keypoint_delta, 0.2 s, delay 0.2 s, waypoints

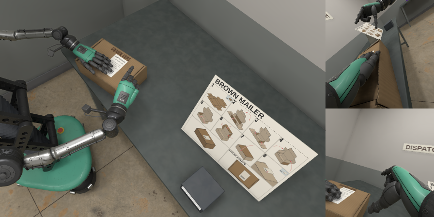R -129 776 558, 3 55 84, 42 -77 49, 71, tips 15 -12 123, 15 104 124, 7 43 74, -10 41 66, -22 39 59. L -314 932 725, 25 96 -13, -84 29 46, 32, tips 56 -104 74, 27 -145 94, 4 -156 96, -18 -147 92, -40 -123 85. Base. Camera 1794, 2 87 49, 100 -2 0

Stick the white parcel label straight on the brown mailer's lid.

R500501500505496503501503498t500501500i500502499m500500499r500500500l500500500 L502455500497500502489506506t500500500i500504505m500506508r500504506l500500500 B500501500
